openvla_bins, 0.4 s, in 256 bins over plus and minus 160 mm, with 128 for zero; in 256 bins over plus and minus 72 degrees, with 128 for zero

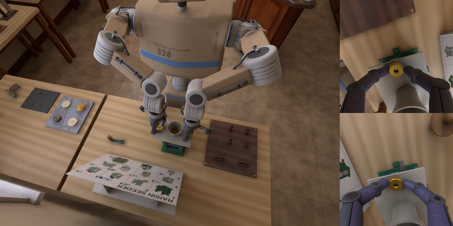R -48 70 845, 4 47 88, 51 -77 39, 25, tips 0 -22 145, 0 19 146. L 95 99 821, 4 47 88, -51 77 -39, 25, tips 0 21 145, 0 -20 146. Base. Camera 913, -4 -47 -88

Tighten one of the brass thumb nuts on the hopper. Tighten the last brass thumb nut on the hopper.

128 128 128 125 89 55 48 128 128 128 128 128 128 129 129 128 125 89 55 49 128 128 128 128 128 128 128 128 128
